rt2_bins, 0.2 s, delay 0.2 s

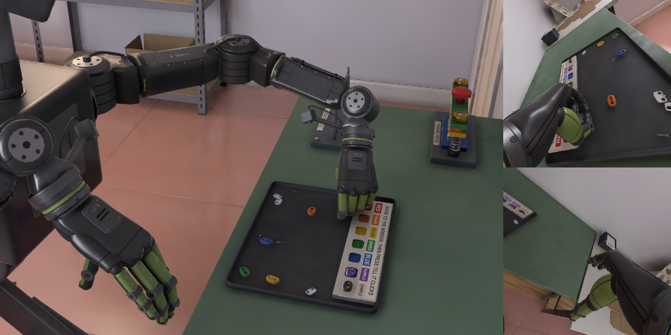R 384 -273 211, 0 0 -100, 100 0 0, 96, tips 15 -12 123, 21 106 124, 4 106 125, -13 107 122, -28 104 102. L 543 274 0, -7 -5 -100, -28 96 -3, 0, tips 18 -39 107, 20 -52 108, 7 -44 65, -10 -42 58, -22 -41 52. Base. Camera 745 -843 789, -28 81 -52, 94 33 0

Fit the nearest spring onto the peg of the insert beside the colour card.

0 128 128 128 128 128 128 0 128 128 128 128 128 128 128 128 128 128 128 128 128 128 128 130 129 128 130 129 119 255 128 128 128 128 128 128 128 128 128 128 128 128 128 128 128 128 128 128
